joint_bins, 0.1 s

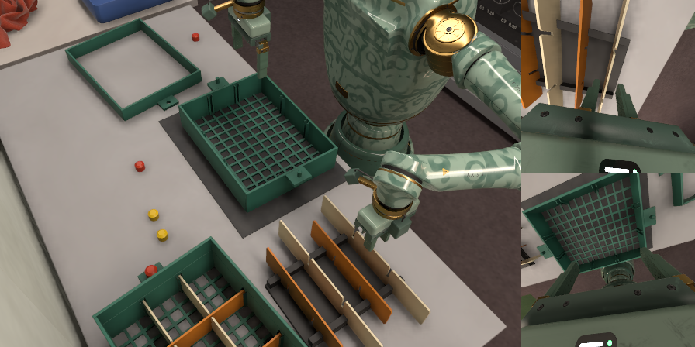R joints 127 14 -96 98 -99 106 -131, 439 -8 245, 0 0 -100, 0 -100 0, 110. L joints 73 90 -63 114 124 -108 -27, 398 464 107, 0 0 -100, -100 -9 0, 30. Torso joints 248. Base. Camera 833 782 935, -29 -55 -79, -88 47 0

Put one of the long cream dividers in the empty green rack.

128 128 128 128 128 128 128 255 127 128 128 128 127 129 127 65 128 128 128 128
